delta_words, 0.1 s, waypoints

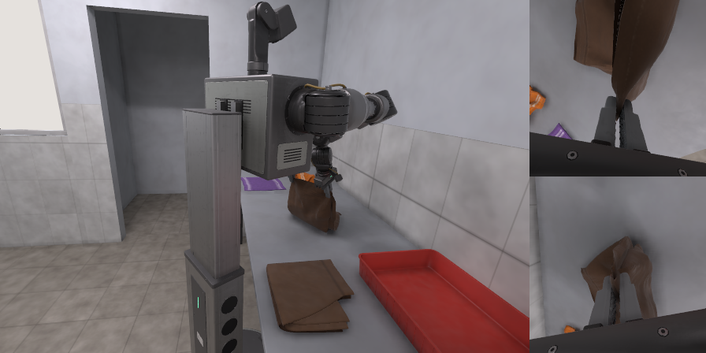R 312 414 1076, 31 91 27, -69 41 -60, 7. L 161 403 1244, 31 91 27, -69 41 -60, 7. Base. Camera 638, 1 30 95, 100 -4 0

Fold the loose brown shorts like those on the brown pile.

R right 5 away 4 tipright 1 close 2 L right 5 away 4 tipright 1 close 2 B494500500
